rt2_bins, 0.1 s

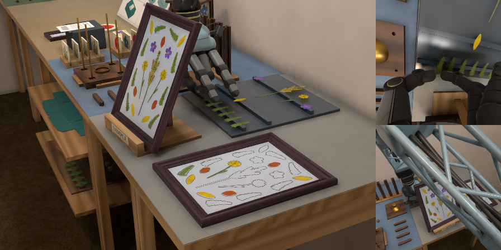R 708 186 35, 2 -12 -99, 21 -97 12, 9, tips 0 -18 158, 30 125 157, 0 15 161, -30 125 157. Camera 252 -1013 560, 30 85 -44, 93 -36 -4

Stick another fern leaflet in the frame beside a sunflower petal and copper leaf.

0 128 128 128 128 128 128 240 128 126 128 128 126 129 128 129 128 128 126 130
